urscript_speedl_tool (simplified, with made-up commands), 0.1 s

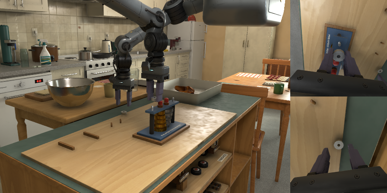R -102 353 1255, 0 100 0, -94 0 35, 48. L 39 251 975, 0 100 0, -82 0 58, 29. Base. Camera 425, 0 25 97, 100 -1 0

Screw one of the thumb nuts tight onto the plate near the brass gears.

right: speedl(in_tool([0.000, 0.000, 0.000, 0.00, 0.00, 0.00]), a=5)
right: rq_move(125)
left: speedl(in_tool([0.016, -0.001, 0.003, 0.00, 0.00, 0.00]), a=5)
left: rq_move(210)
set_base([0.000, 0.000, 0.00])
